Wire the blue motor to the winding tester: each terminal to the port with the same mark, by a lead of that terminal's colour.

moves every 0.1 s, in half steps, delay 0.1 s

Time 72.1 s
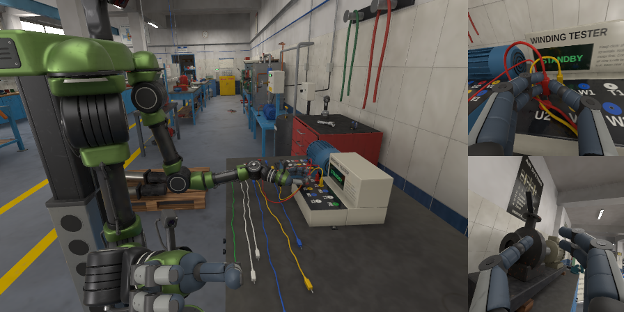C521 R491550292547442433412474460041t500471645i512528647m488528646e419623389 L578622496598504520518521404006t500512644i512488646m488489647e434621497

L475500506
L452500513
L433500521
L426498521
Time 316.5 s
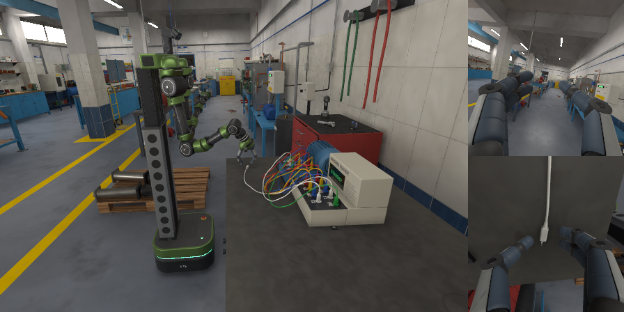C521 R515641588499600508400499504035t500474646i512526647m488526647e425622613 L427553849476458588597489521040t500529646i512472647m488472646e403623725

R500534497500506500500t500506500i500494500m500495500
R499524498t500506500i500494500m500495500
Rt500506500i500494500m500495500
Rt500506500i500494500m500495500
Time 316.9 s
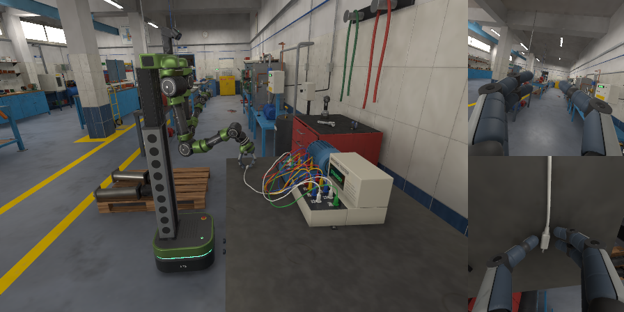C521 R515646588499600508400498507021t500481646i512519647m488520647e424622614 L427553849476458588597489521040t500529646i512472647m488472646e403623725

Rt500506500i500494500m500495500
Rt500506500i500494500m500495500
Rt500506500i500494500m500495500
Rt500501500i500499500m500495500
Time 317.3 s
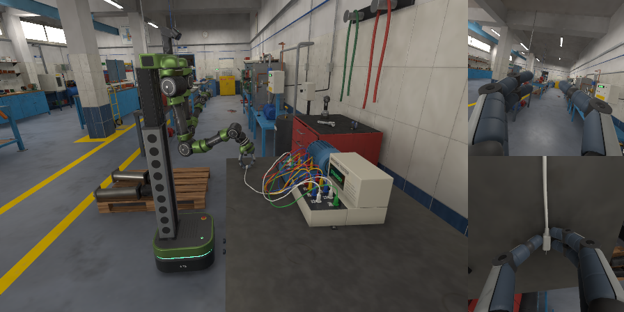C521 R515646588499600508400499507010t500487646i512514647m488514647e424622614 L427553849476458588597489521040t500529646i512472647m488472646e403623725

Rt500505497i500496498m500496498
Rt500513494i500490496m500491496
Rt500520489i500484493m500486493
Rt500521489i500483493m500484493
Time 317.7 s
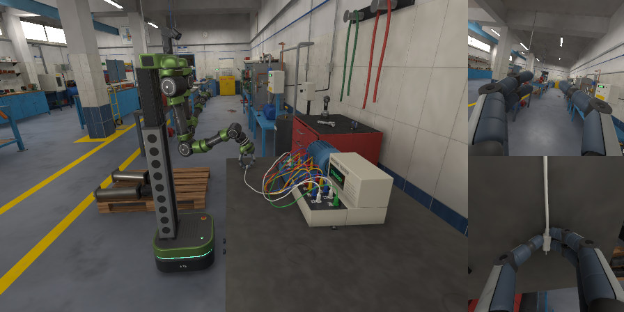C521 R515646588499600508400498507008t500489645i512513647m488513647e424622614 L427553849476458588597489521040t500529646i512472647m488472646e403623725

hold
hold
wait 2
R498486501496494491500
R498468501490486483500
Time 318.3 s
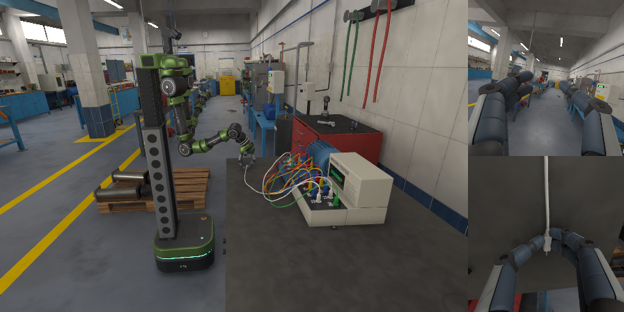C521 R515646588499600508400499507006t500490644i512513646m488513646e424622614 L427553849476458588597489521040t500529646i512472647m488472646e403623725

R498440501477470470500
R500418500464458459500
R507408500454448452500
R513408498448444451500
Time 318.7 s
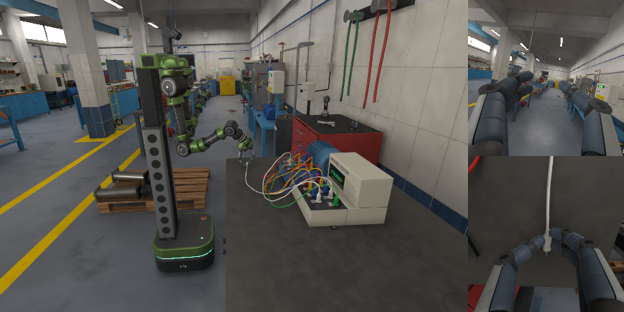C521 R516637587515599496402515490006t500490644i512512646m488513646e417623617 L427553848476458588597489521040t500529646i512472647m488472646e403623725

R525412494444444449500
R537416490441446452500
R549420486438450451500
R558424481436454451500
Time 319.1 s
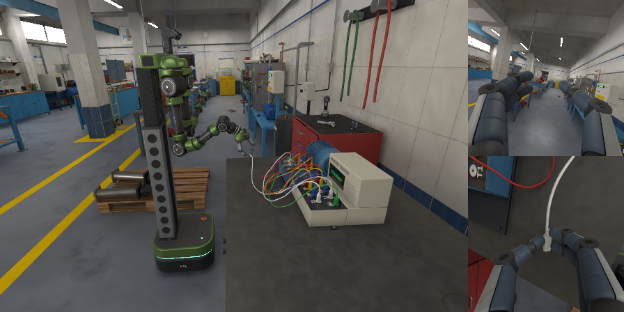C521 R521623586545586477417531454006t500490644i512512646m488513646e412623619 L427553849476458588597489521040t500529646i512472647m488472646e403623725

R570432477433458451500
R580440473433464451500
R589454468432470453500
R594466465434474455500
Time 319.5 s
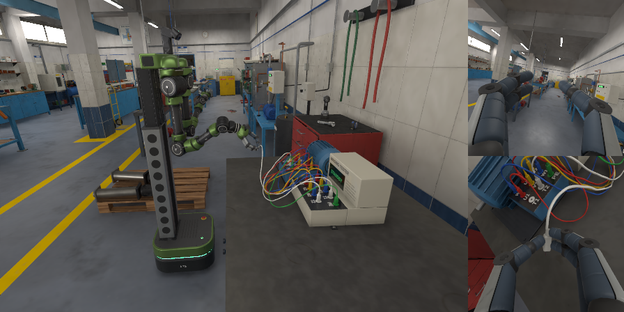C521 R532613583569563465436530429006t500490644i512512646m488513646e412623619 L427553849476458588597489521040t500529646i512472647m488472646e403623725

R597484462434480459500
R603500460435486464500
R606520458437492470500
R608536457441496474500
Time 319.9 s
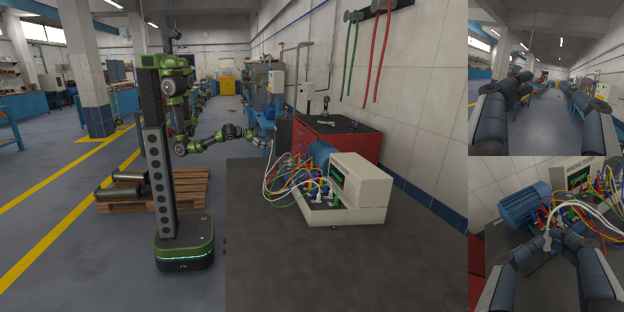C521 R550609576586527457452511413006t500490644i512512646m488513646e419623616 L427553849476458588597489521040t500529646i512472647m488472646e403623725

R597548459450498483500
R584554465460500490500
R560546473475500496500
R538534481486502501500
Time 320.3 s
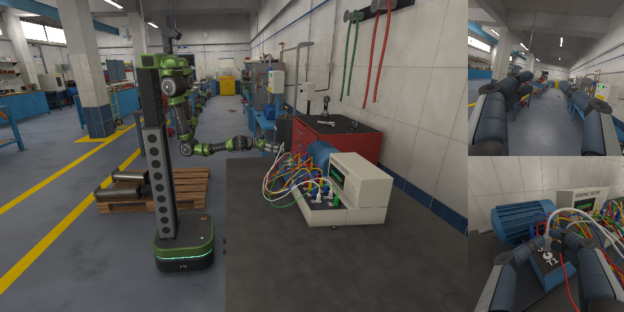C521 R564615570588508453454494412006t500490644i512512646m488513646e428621612 L427553849476458588597489521040t500529646i512472647m488472646e403623725

R520520490
hold
hold
hold
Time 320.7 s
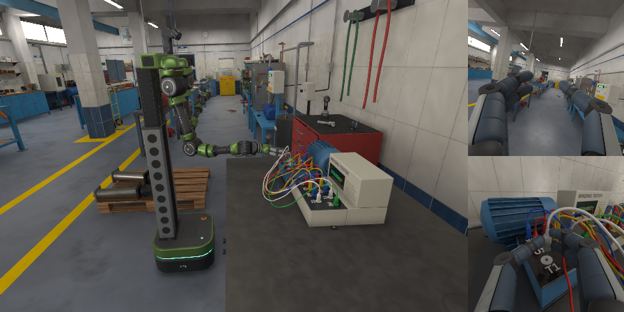C521 R570619568588505452453488413006t500490644i512512646m488513646e432620611 L427553848476458588597489521040t500529646i512472647m488472646e403623725

hold
R499504498497498500500t500523487i500480491m500481491
R498508497t500524486i500479490m500480490
R498514497
R496518498498500501500t500524486
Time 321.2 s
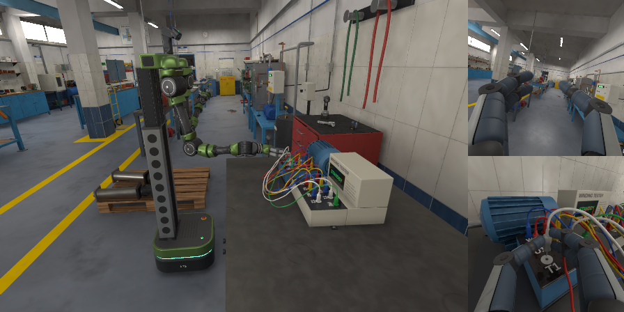C521 R570620568588505452453487412005t500491644i512512646m488513646e432620611 L427553849476458588597489521040t500529646i512472647m488472646e403623725

R497520500m500479490
R497518500
hold
hold
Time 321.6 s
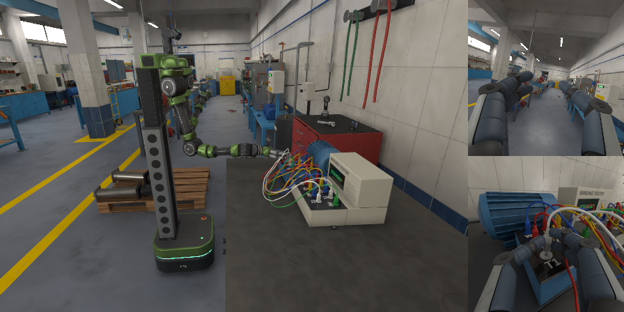C521 R570623568588505452453487413005t500491644i512513646m488513646e432620611 L427553849476458588597489521040t500529646i512472647m488472646e403623725

R499506498
hold
hold
hold
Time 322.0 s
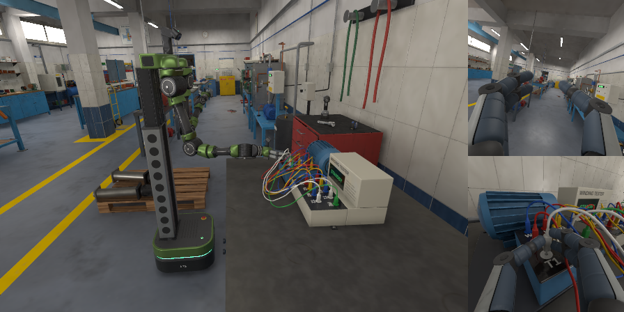C521 R570623568588505452453486413005t500491644i512513646m488513646e432620611 L427553849476458588597489521040t500529646i512472647m488472646e403623725

R499516498501500502500t500525485i500478489
R499526498501500504500
R499532498
R499532498502500506500t500525485i500477489m500478489
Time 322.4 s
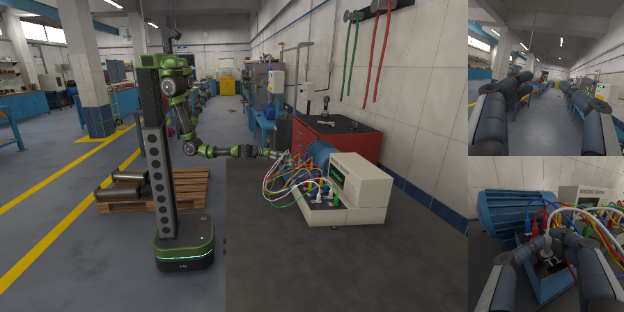C521 R570625568588505452453486413005t500491644i512513646m488513646e433620610 L427553849476458588597489521040t500529646i512472647m488472646e403623725

R499534498
R499536498
hold
R500526497
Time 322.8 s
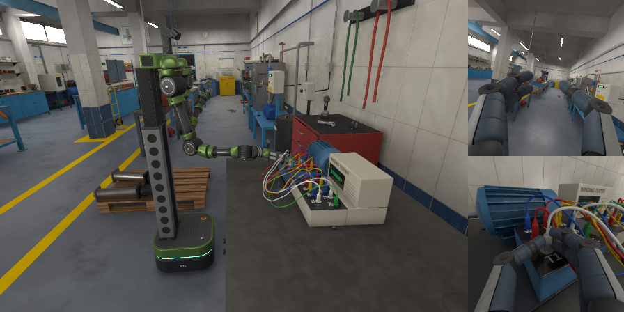C521 R570626568588505452453485413005t500491643i512513646m488513646e433620610 L427553849476459588597489521040t500529646i512472647m488472646e403623725

R499516498503500500500
R499504498502500499500
R499498498
R499496498
R499494498
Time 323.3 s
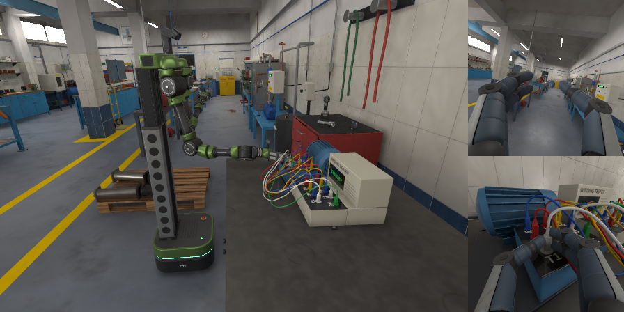C521 R570626568588505452453486413005t500491643i512513646m488513646e432620611 L427553849476458588597489521040t500529646i512472647m488472646e403623725

hold
hold
hold
R499498498t500525486m500478490
R497498500t500515491i500486493m500486493
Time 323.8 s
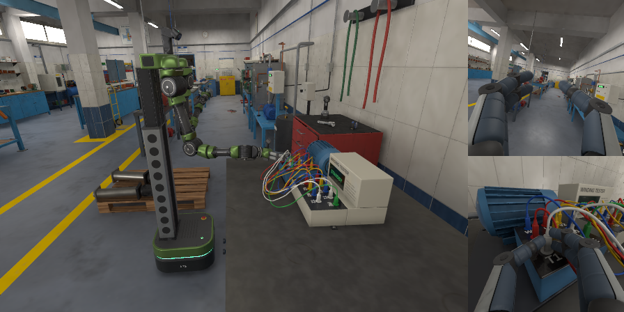C521 R570626568588505452453486413005t500491644i512513646m488514646e432620611 L427553849476458588597489521040t500529646i512472647m488472646e403623725

Rt500496499i500502498m500502498
R494498502t500482502i500514500m500513500
R480492510499498498500t500480503i500516501m500515501
R457488522t500483502i500514501m500515501
R421482542t500493500i500506500m500511500
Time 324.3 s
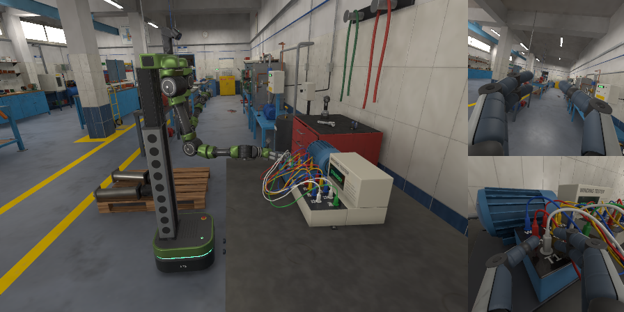C521 R568625569588505453454486413034t500474646i512525646m488525646e430621612 L427553848476458588597489521040t500529646i512472647m488472646e403623725

R387474560501500502500t500499500m500502500
R367460573501500504500m500498500
R361446575501500504500
R382436563
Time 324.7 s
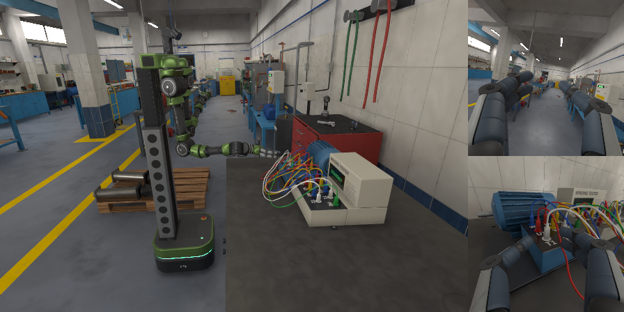C521 R552621578588506453454486412041t500471646i512529646m488529646e411623619 L427553848476458588597489521040t500529646i512472647m488472646e403623725

R409434549500502500500
R444444529500502497500
R469456516499502496500i500499500
R486472505
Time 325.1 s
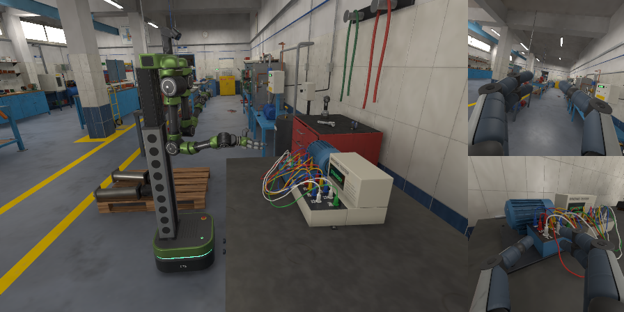C521 R538611585588507452454486413041t500471646i512529646m488528646e400622623 L427553849476458588597489521040t500529646i512472647m488472646e403623725

hold
hold
hold
hold
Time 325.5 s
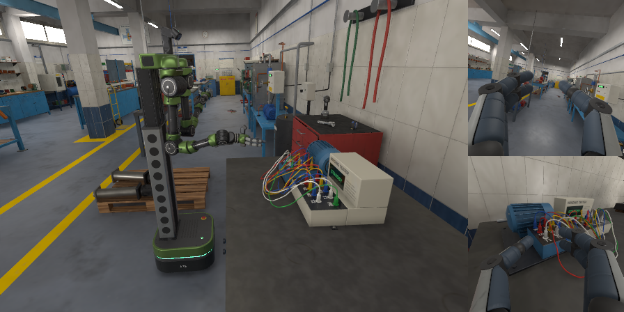C521 R537609586588506452453486413040t500471646i512528646m488528646e400622623 L427553849476458588597489521040t500529646i512472647m488472646e403623725

hold
hold
hold
hold
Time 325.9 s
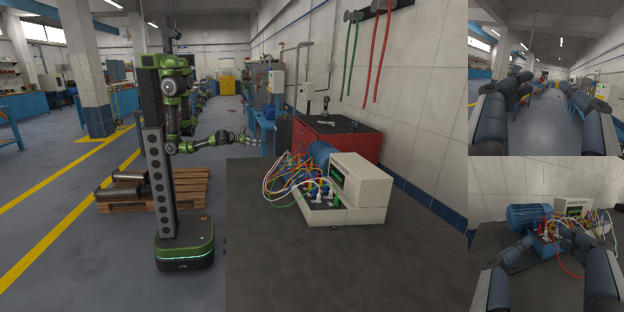C521 R537609586588505452453486413040t500471646i512528646m488528646e400622623 L427553849476458588597489521040t500529646i512472647m488472646e403623725

hold
hold
hold
hold
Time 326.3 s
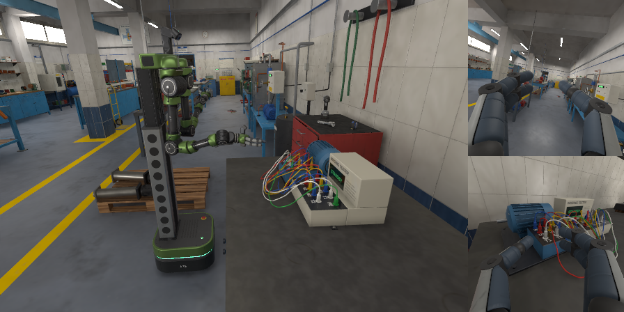C521 R537609586588505452453486413040t500471646i512528646m488528646e400622623 L427553849476458588597489521040t500529646i512472647m488472646e403623725

done
